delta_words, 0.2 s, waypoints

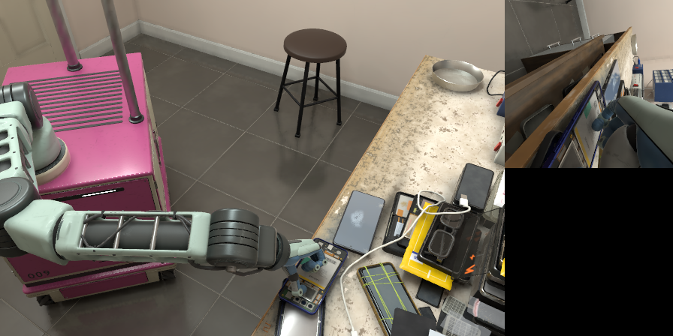R 108 683 407, 48 80 -37, 55 5 83, 30, tips 11 10 91, 13 69 92, 5 37 62, -8 34 55, -18 33 50. Camera 698, 0 69 72, 100 0 0

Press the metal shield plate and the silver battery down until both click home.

R up 7 tipnear 1 tipleft 1 open 1t504499501i500500501m500500500r500500500l500501499
